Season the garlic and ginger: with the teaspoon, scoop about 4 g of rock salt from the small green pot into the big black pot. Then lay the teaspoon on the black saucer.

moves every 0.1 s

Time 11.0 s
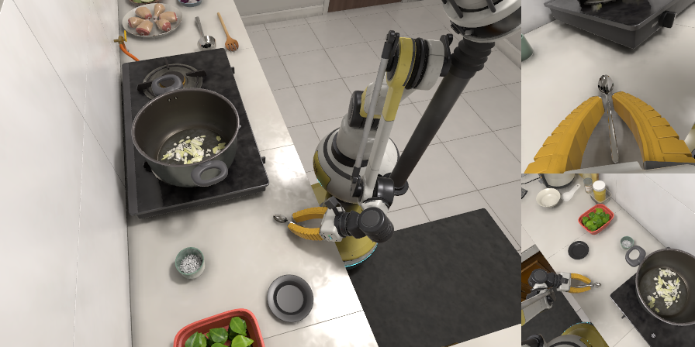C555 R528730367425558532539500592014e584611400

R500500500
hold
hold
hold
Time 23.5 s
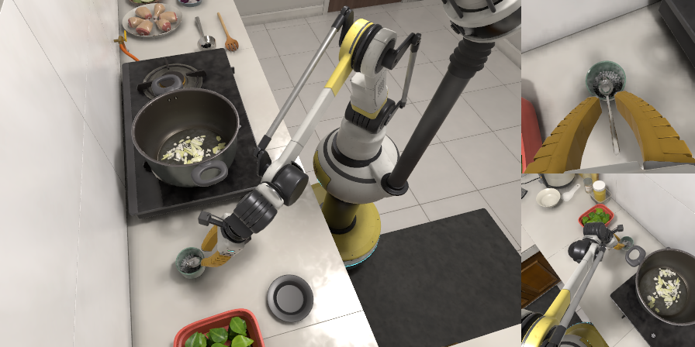C555 R467714334449586495491500600023e561610412

hold
hold
hold
hold
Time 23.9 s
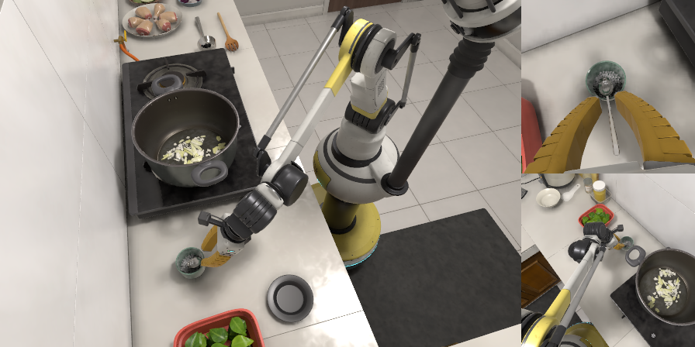C555 R467714333449586495491500600023e561610412

hold
hold
R500504499500499502491
R501508499500499503500
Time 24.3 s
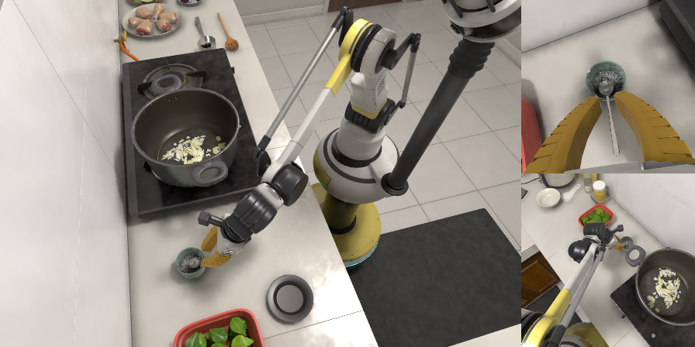C555 R467715333448585495491500600023e561610411

R502510499500499503500
R501509499500499502500
R500507499
R500504500
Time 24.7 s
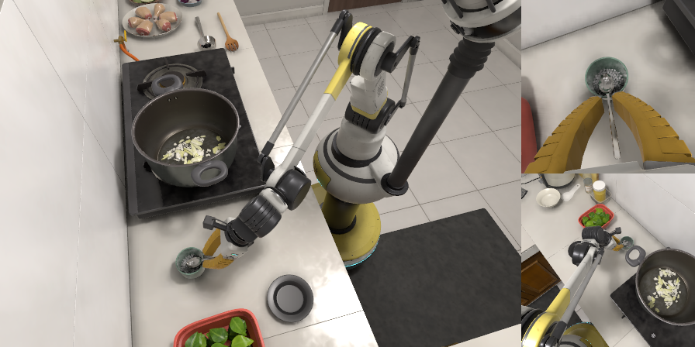C555 R468718333446584494490500599014e561611410

R501502500
hold
hold
hold
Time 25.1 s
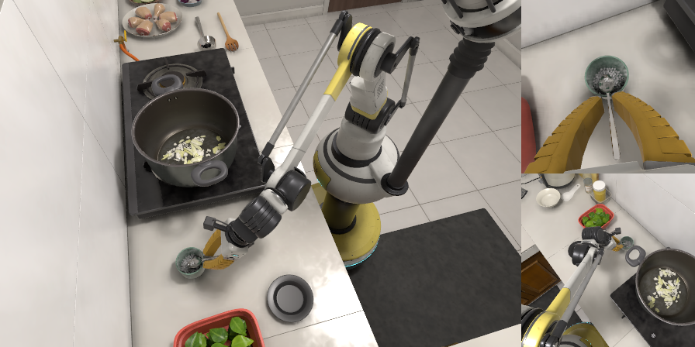C555 R468719333446584494490500599014e561611410

R499501501500500499500
R498501501501500498500
hold
hold
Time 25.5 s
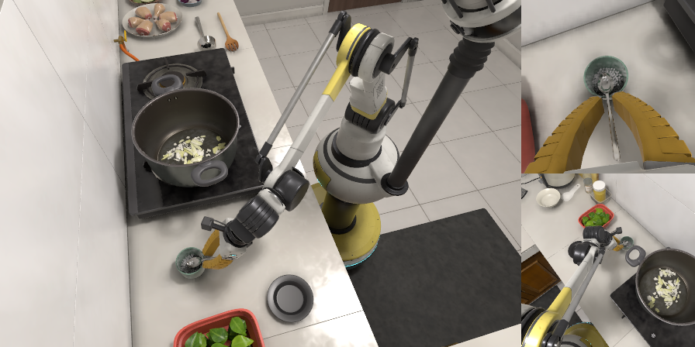C555 R467719333447585495490499599014e560612409

hold
R500500500500500500486
hold
hold
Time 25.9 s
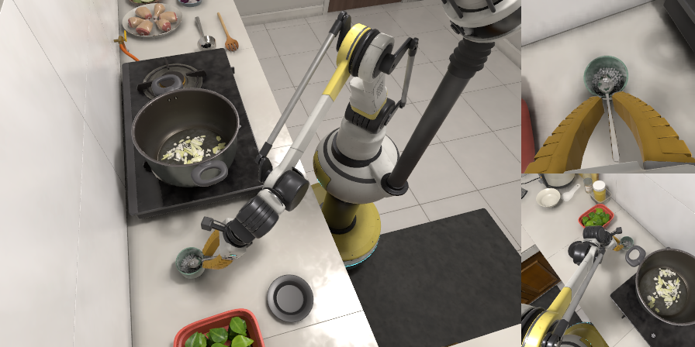C555 R467719333447585495490499599014e560612409

hold
hold
hold
hold
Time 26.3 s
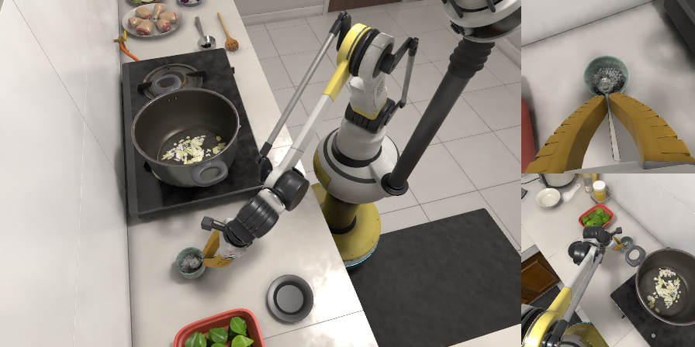C555 R467719333447585495490499599003e560612409

hold
R500499500
R500497500
R499492500500500498500
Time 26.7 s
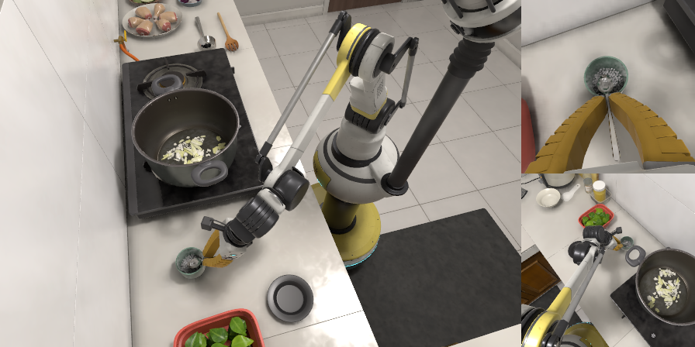C555 R467719333447585495490499599003e560611410

R498486502500500495500
R498487502500500494500
R499492501
R500498500
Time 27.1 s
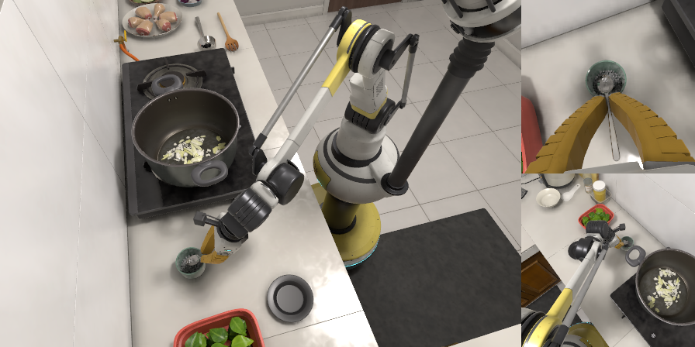C555 R467714333453588495489500599003e560610412

hold
hold
hold
R499499500500500496500
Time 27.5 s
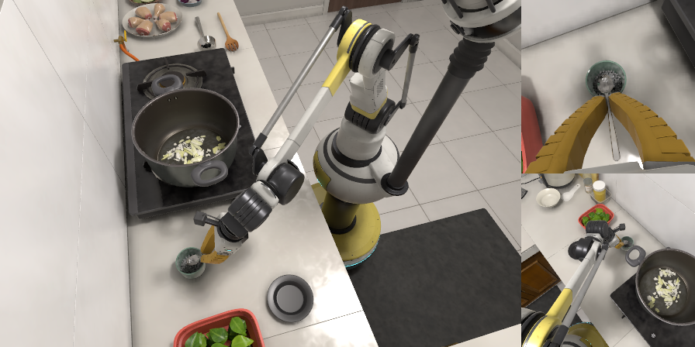C555 R467714334453588495489500599003e560610412

R499497501501500491500
R499495501501499489500
R500495501501499488500
R499495501501500485500
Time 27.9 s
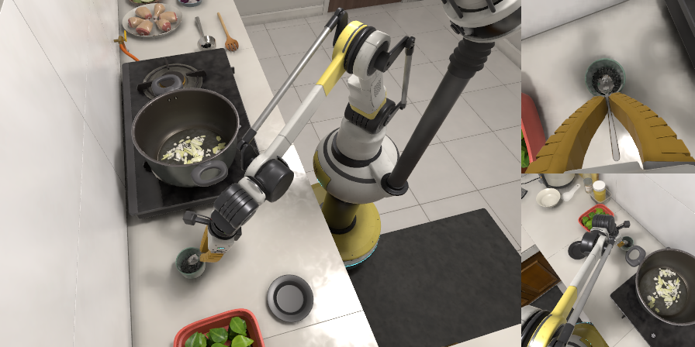C555 R467712334465594496489500599003e558612411

R497495500501500482500
R496495499502500480500
R497496500502500480500
R496498500502500480500
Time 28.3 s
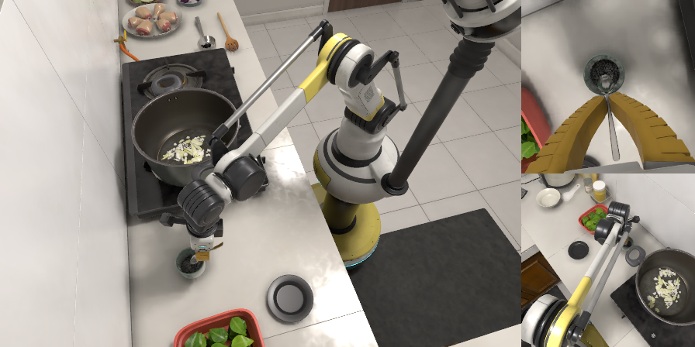C555 R465710334491600500489499599003e548618408

R496500500501500480500
R495503499501500483500
R496507499501500487500
R498509500501500493500
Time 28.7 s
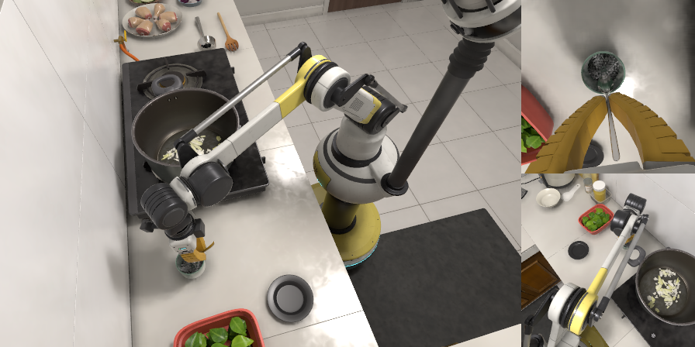C555 R464711334515599502489500599003e537629403

R499511500
R501509500
R501508500
R500506500
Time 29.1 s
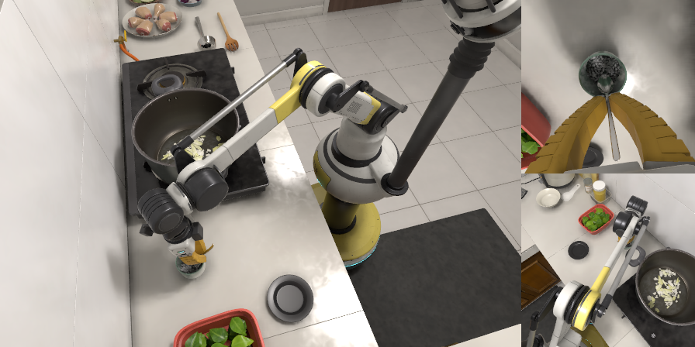C555 R464715334518598502489500599003e536630402

R499504500
R499503500
R499503500
R499503500499500504500
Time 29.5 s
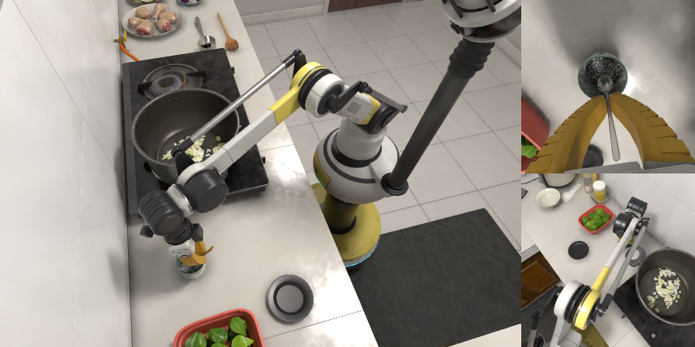C555 R463717334517598502489500599003e535631402

R499503500499500509500
R498503500499500512500
R497503499499500513500
R495503499499500512500
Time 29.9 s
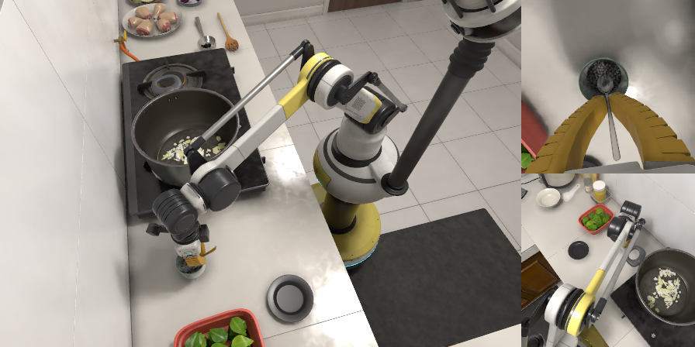C555 R462718333503600500489500599003e541625404

R495503500499500510500
R495502500499500508500
R494501500500500506500
R496499499500500506500
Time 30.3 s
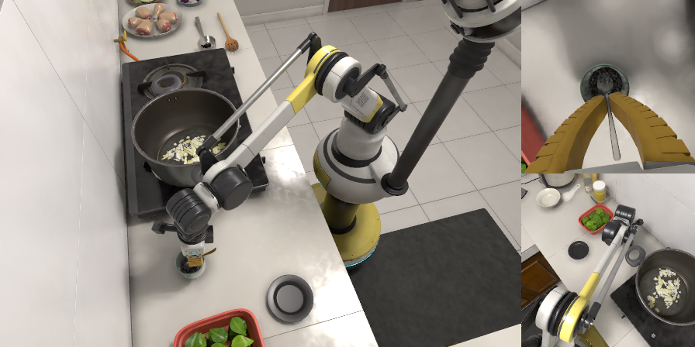C555 R460719333491600499489500599003e544622405

R497500499499500507500
R501499500499500511500
R502498501499500514500
R503498500499500515500
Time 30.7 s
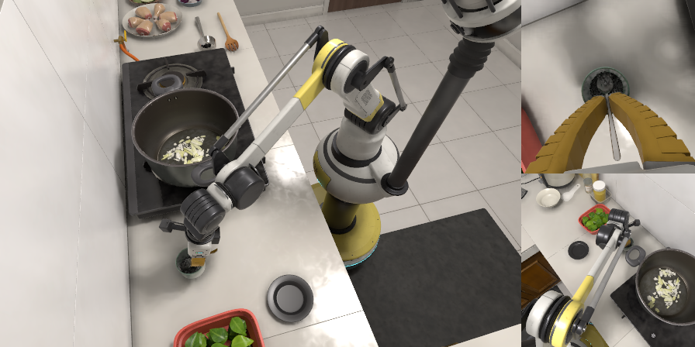C555 R460719333477597498489500599003e549618407

R504497500498500517500
R505497501498500518500
R507497501498500520500
R508498501499500520500
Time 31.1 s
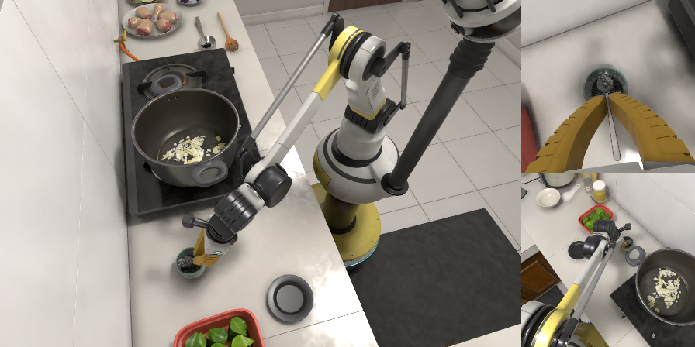C555 R462718334453588494489501599003e557613410

R509498500499500520500
R509496500498500520500
R509495500498500520500
R509493501498501520500
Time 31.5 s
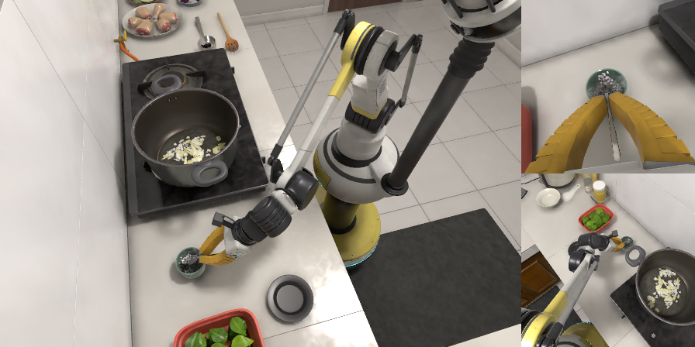C555 R465717334432573492489500599003e563610410

R509491501499501519500
R506494500500500512500
hold
R499500500
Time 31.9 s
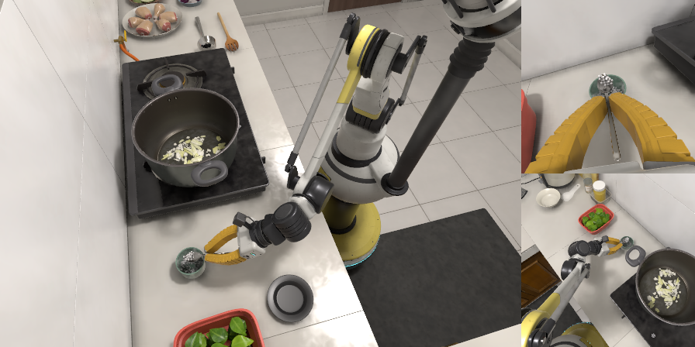C555 R468714334418556491489500599003e565611408

hold
hold
hold
hold
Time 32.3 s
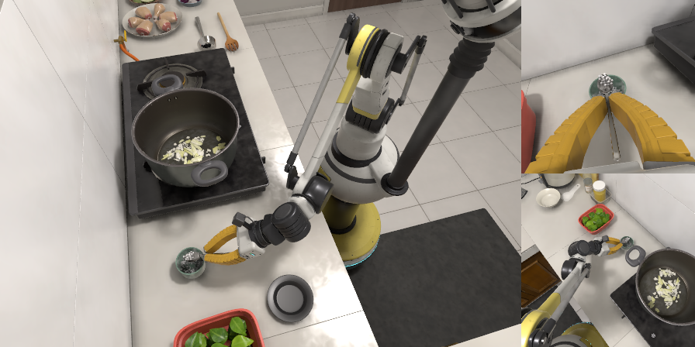C555 R468714334418557491489499599003e565611408

R501492501499500503500
R501482501498500506500
R502471501498499507500
R503466501499498507500
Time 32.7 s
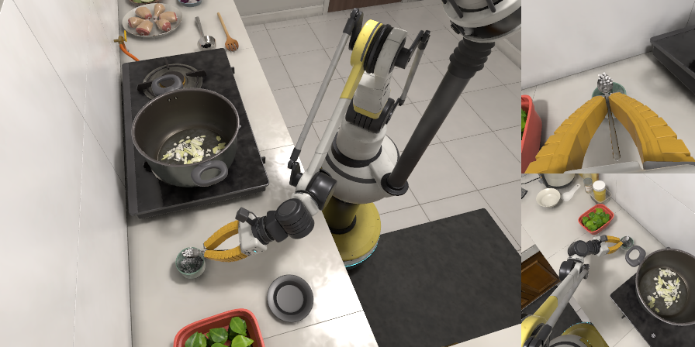C555 R468707334415552490488501599003e567609411

R506460503500496506500
R508454504500495504500
R510450508499494502500
R511447512499494502500
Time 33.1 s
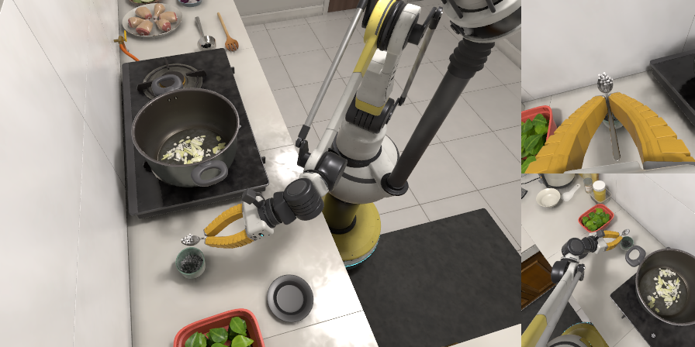C555 R472688336414548484482500598003e576602424

R512447518500493502500
R511448522500493501500
R510453530500494501500
R509457536499495501500
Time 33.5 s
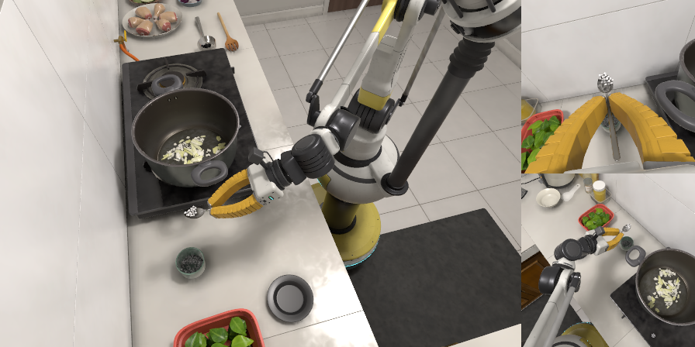C555 R476667345415548476473500596003e589598446

R508464543499497501500
R505471548500498501500
R502478553500500501500
R501485556500503501500
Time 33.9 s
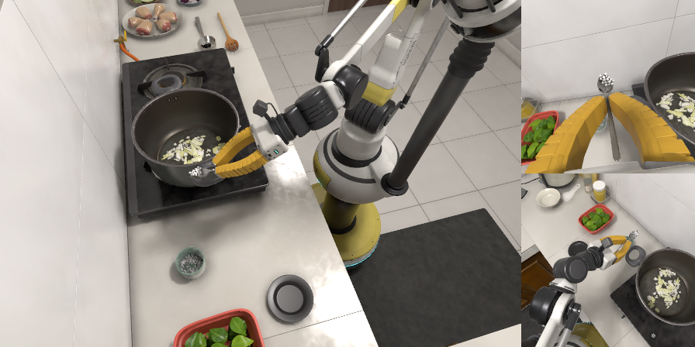C555 R478654365416548473469501595003e605600464

R499491557500505501500
R497496559501506500500
R496500559501507500500
R495503558501508500500
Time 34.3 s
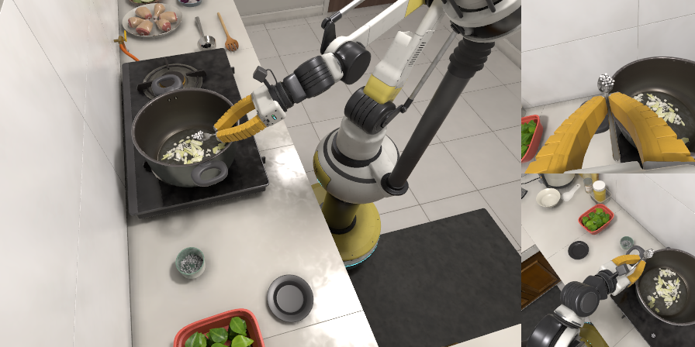C555 R477652389415548478476501597003e620606470

R493507556500508500500
R490510551500508499500
R484513542501508498500
R479515534502507497500
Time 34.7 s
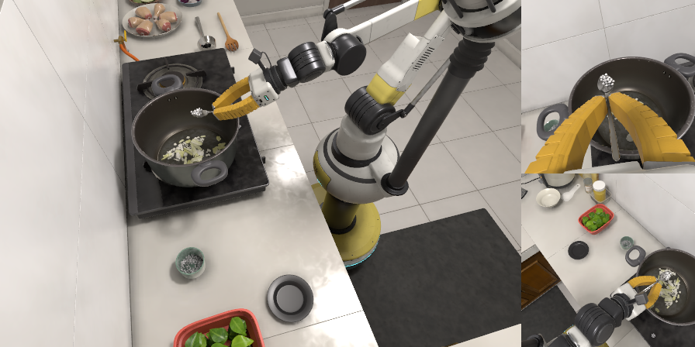C555 R473656410414549487485501599003e628608466

R476515520502505496500
R477514510500503494500
R485512503497502490500
R494509501493501486500
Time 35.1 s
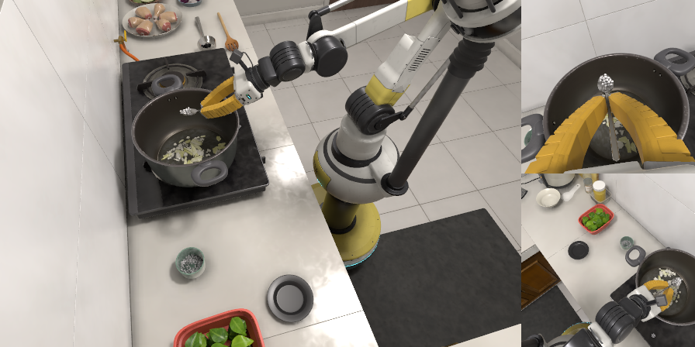C555 R464662415418556491491503600003e620603458

R500508500488501482500
R499507500484501479500
R497507499482503478500
R497506499480505478500
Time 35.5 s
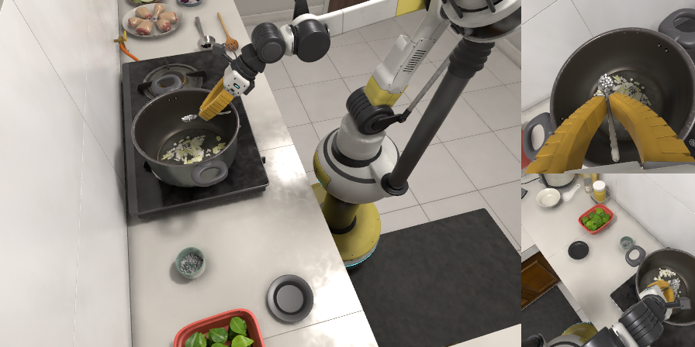C555 R464664415433572481495522598003e613601452

R497506500479508479500
R496505500478509480500
R495504500479511481500
R495504500479513482500
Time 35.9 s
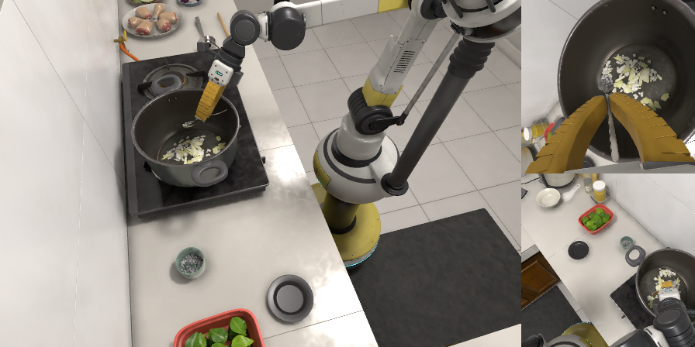C555 R462667415455581462520551584003e601599448

R496503500479514483500
R496502500479515484500
R496502499481516485500
R496502499482517486500
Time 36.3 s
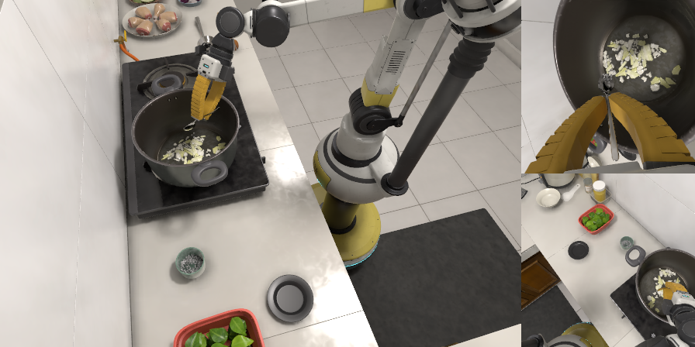C555 R460668415464577447550563559003e593598448

R496501500484516488500
R497500500485515490500
R497500500488513492500
R498500499491511494500
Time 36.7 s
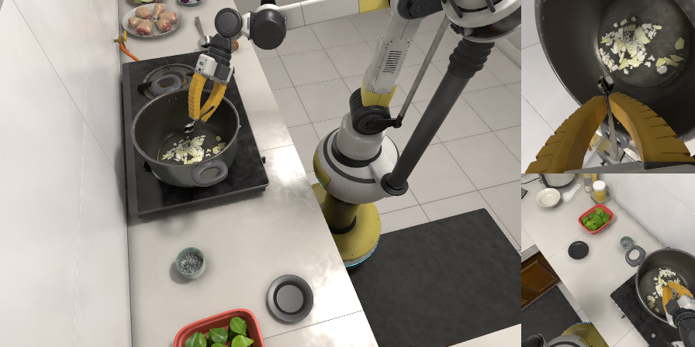C555 R459668415463571440570564532003e591598448

R499500500495507497500
R500500500
hold
R500500500500500500500
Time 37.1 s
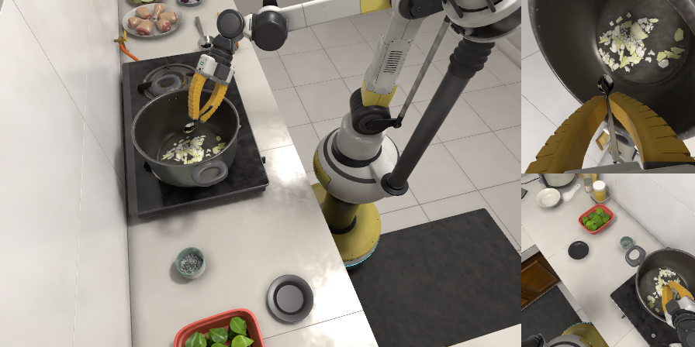C555 R459668415461569439574563525003e591598448

hold
R500500500
hold
hold
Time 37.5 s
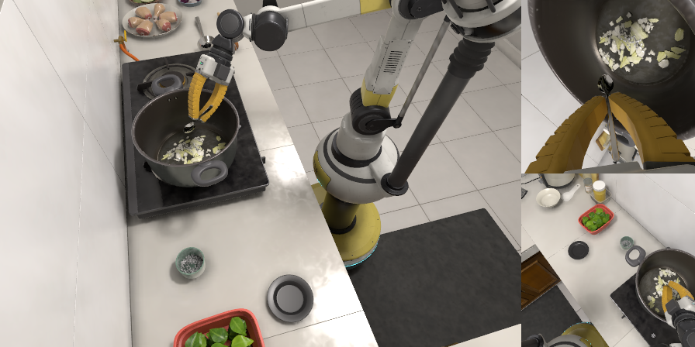C555 R459668415461569439574563525003e591598448

hold
hold
hold
hold
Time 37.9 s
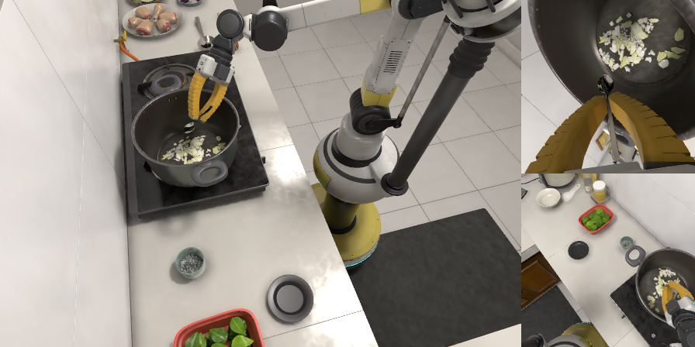C555 R459668415461569439574563525003e591598448

hold
hold
hold
hold
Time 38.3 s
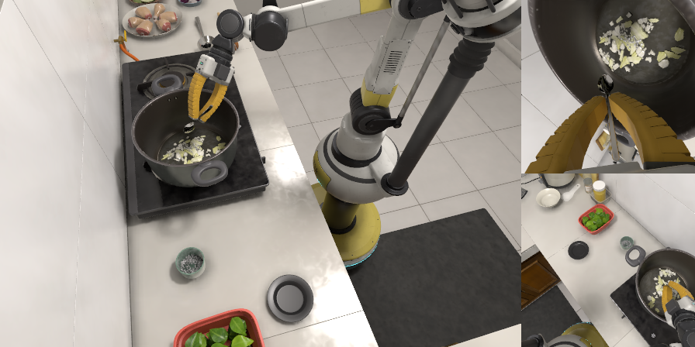C555 R459668415461569439574563525003e591598448

hold
hold
hold
hold
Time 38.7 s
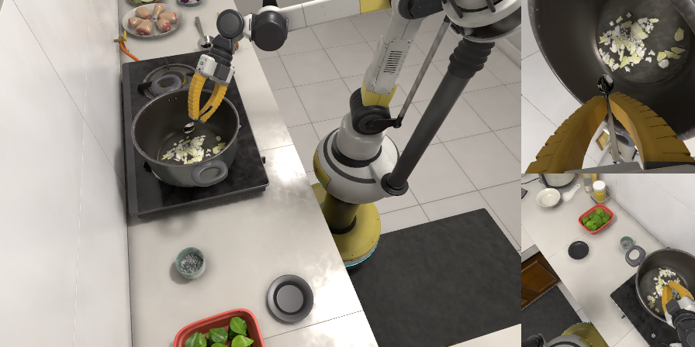C555 R459668415461569439574563525003e591598448

hold
hold
hold
hold
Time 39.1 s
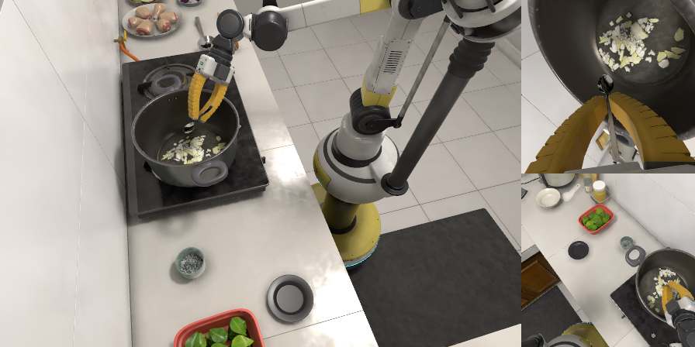C555 R459668415461569439574563525003e591598448

hold
hold
hold
hold
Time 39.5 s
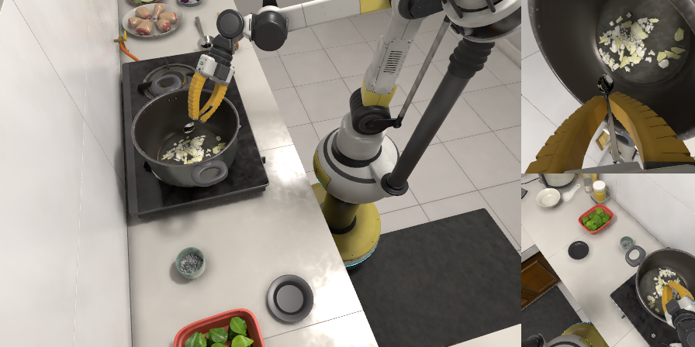C555 R459668415461569439574563525003e591598448

hold
hold
hold
hold
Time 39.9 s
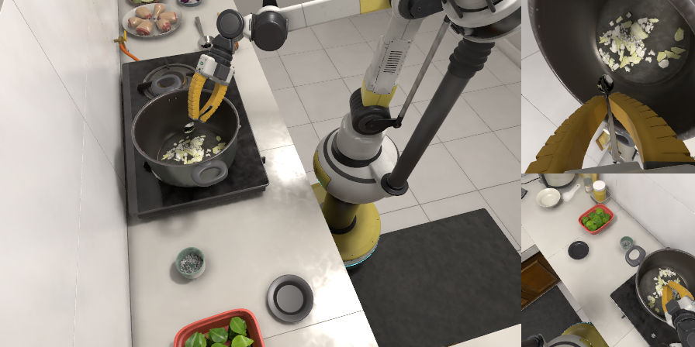C555 R459668415461569439574563525003e591598448

hold
hold
R499488499
R499475497500499501500
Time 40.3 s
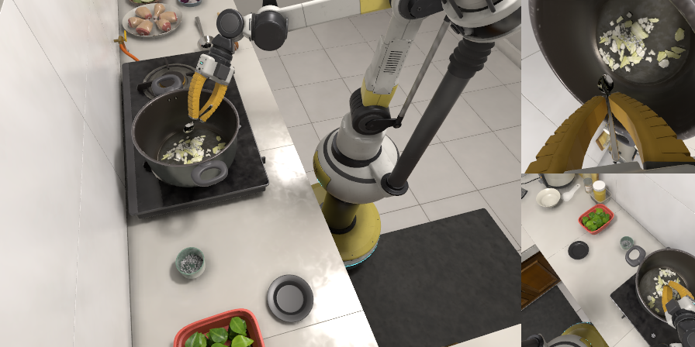C555 R458667414461569439574563525003e591598448

R502464490502497503500
R505460481503495505500
R511463467506491509500
R517470454508487513500
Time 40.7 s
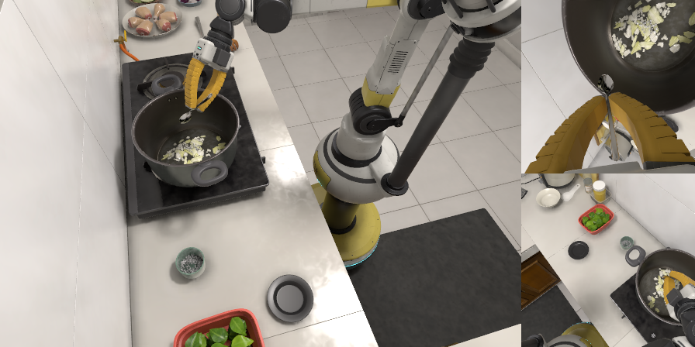C555 R461651407461570440567566534003e597598448

R522481445509485515500
R525491442509483515500
R526501443509482515500
R528507443509482515500
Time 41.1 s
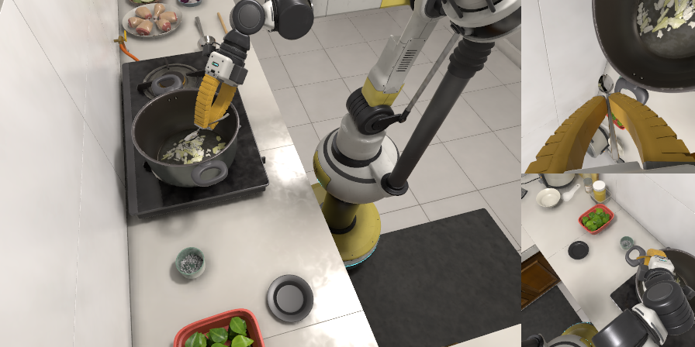C555 R471647384460570441542571557003e604599451

R530513445509481515500
R531518447509481514500
R532524448510480514500
R533528450510480514500
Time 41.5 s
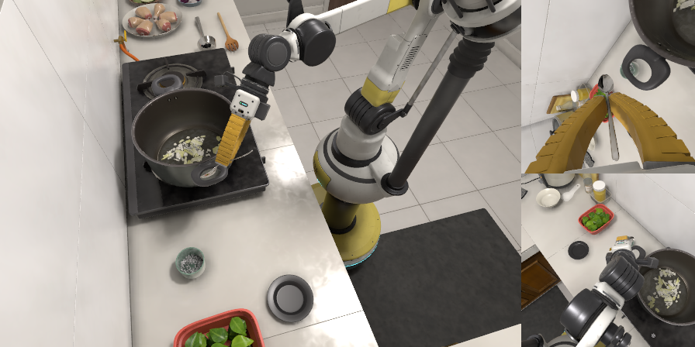C555 R483654362461570441510567573003e605599456

R532531454510481514500
R533535456510480515500
R533538459510480515500
R533540462510481515500
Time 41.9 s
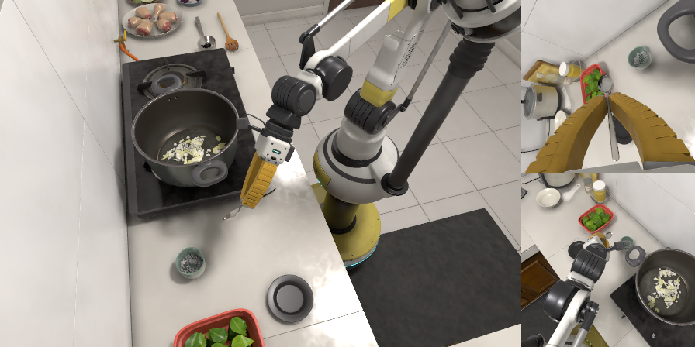C555 R497667344461570440475554580003e601599457

R534543463511481515500
R534543465511481515500
R533544468511480516500
R533546470511480516500
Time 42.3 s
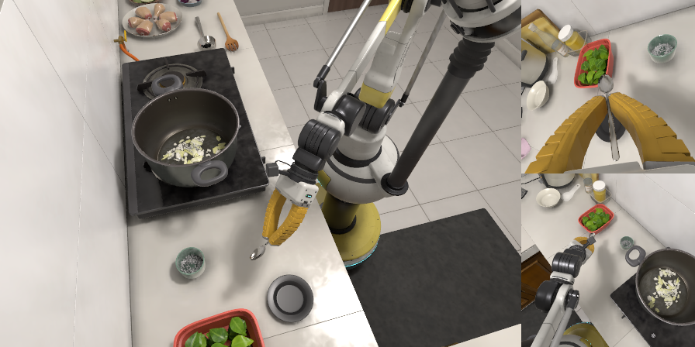C555 R511685329461570440443532575003e593598451

R531545473511482515500
R529544476510484514500
R523540482508487512500
R518536487506489509500
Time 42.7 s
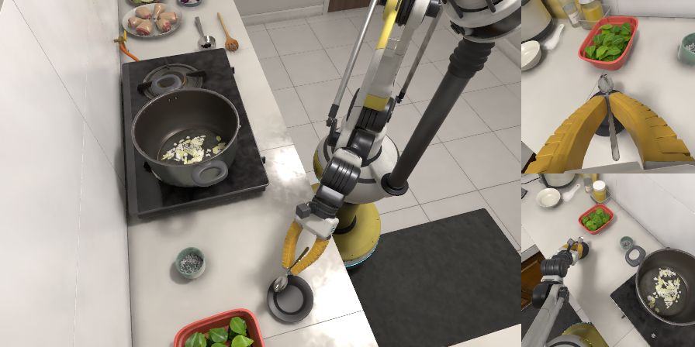C555 R523704319459569440423508563003e586599437

R513530492504492506500
R509526496503495504500
R505521499
R502515500502499500500
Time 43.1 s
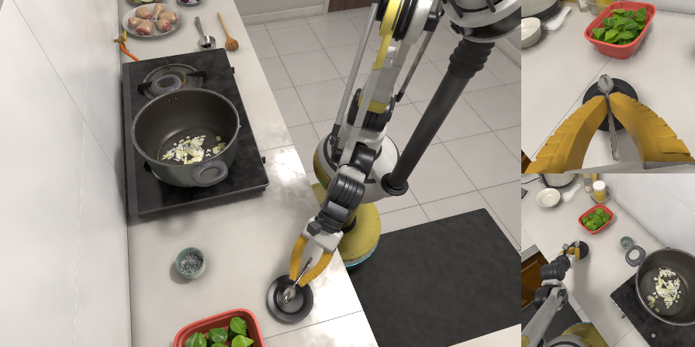C555 R527714317459568439418500557003e582601427

R501508500
hold
hold
hold
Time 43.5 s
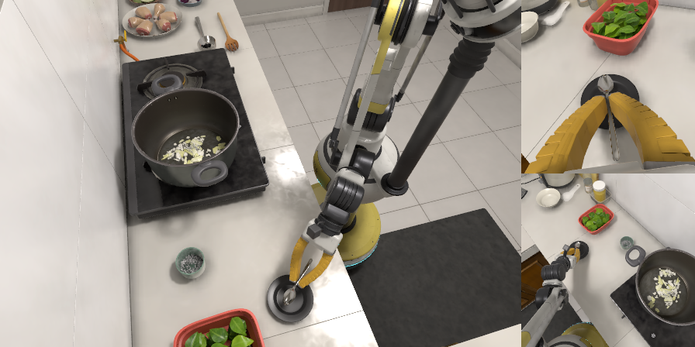C555 R527717317459569440417500556003e581601425

R497505497
R496511494500500499500
R495516492
R496517494
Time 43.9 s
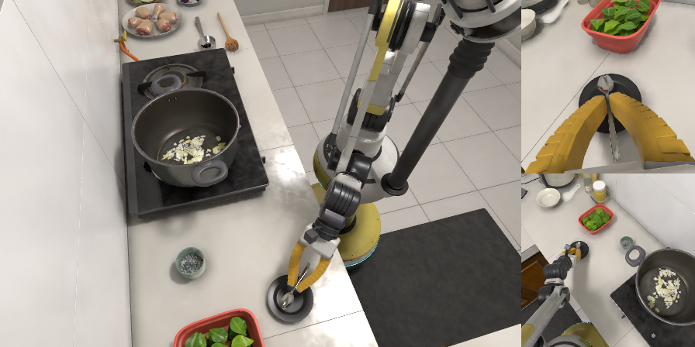C555 R526721315460569440417500556003e579603420

R497515496500500500500
R498513497499500501500
R499509499
R500507499499500501514
